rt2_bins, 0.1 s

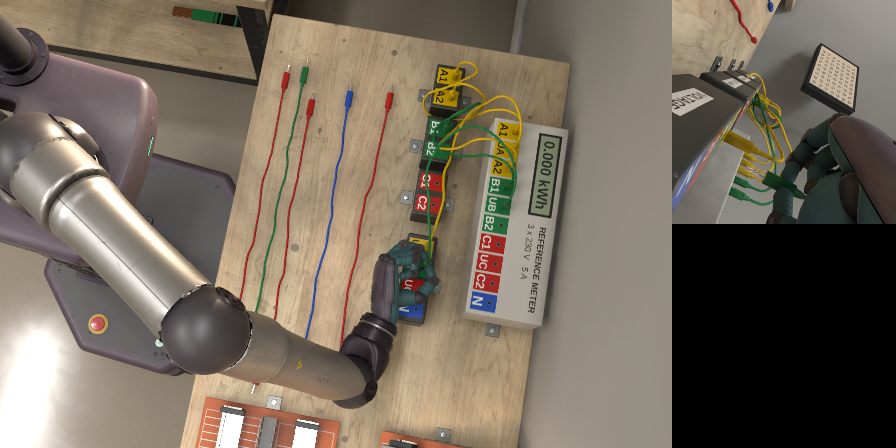R 611 62 129, 73 66 -17, -67 74 4, 0, tips 18 37 105, 19 56 107, 6 45 63, -10 43 56, -22 42 50. Base. Camera 540 -175 1435, -7 19 -98, 96 28 -2

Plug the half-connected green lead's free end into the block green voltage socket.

0 128 128 123 127 128 128 255 128 128 128 128 128 128 128 128 128 128 128 128 128 128 128 128 128 128
